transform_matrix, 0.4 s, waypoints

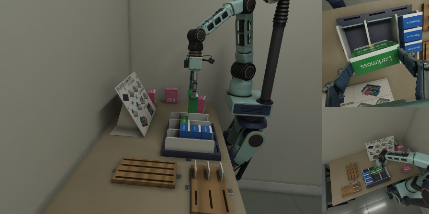R 326 279 228, 0 12 -99, -7 99 12, 107. Base. Camera 365 1412 570, 10 -93 -35, -99 -11 2
matrix: -0.997 -0.074 -0.005 0.326 -0.074 0.990 0.121 0.279 -0.004 0.121 -0.993 0.228; gripper: 0.107
base: 0.000 0.000 0.000

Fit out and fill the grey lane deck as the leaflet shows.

matrix: -1.000 0.000 0.009 0.303 0.001 0.991 0.134 0.334 -0.009 0.134 -0.991 0.206; gripper: 0.103
